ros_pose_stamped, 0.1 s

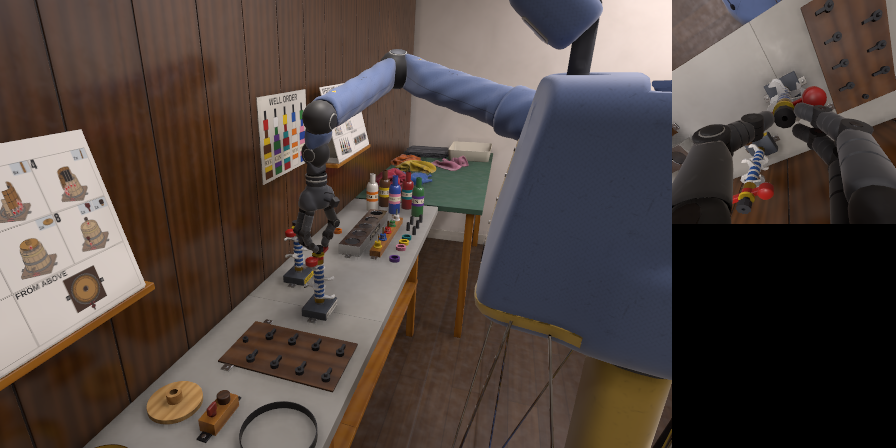R 648 10 231, 0 0 -100, 34 94 0, 24, tips 0 -24 176, 15 22 177, -15 23 177. Base. Camera 10 971 736, 48 -80 -36, -86 -51 -1
pose: {position: {x: 0.6477, y: 0.0100, z: 0.2311}, orientation: {x: 0.174, y: 0.985, z: -0.002, w: 0.002}}
gripper: {position: 0.0245}
thumb: {thumb_x: 0.0000, thumb_y: -0.0245, thumb_z: 0.1763}
index: {index_x: 0.0152, index_y: 0.0224, index_z: 0.1774}
middle: {middle_x: -0.0152, middle_y: 0.0226, middle_z: 0.1775}
base: {forward: 0.0000, left: 0.0000, turn_left: 0.000}

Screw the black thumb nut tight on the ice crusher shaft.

pose: {position: {x: 0.6491, y: 0.0093, z: 0.2311}, orientation: {x: -0.043, y: 0.999, z: -0.002, w: -0.001}}
gripper: {position: 0.0263}
thumb: {thumb_x: 0.0000, thumb_y: -0.0248, thumb_z: 0.1763}
index: {index_x: 0.0152, index_y: 0.0225, index_z: 0.1773}
middle: {middle_x: -0.0152, middle_y: 0.0236, middle_z: 0.1775}
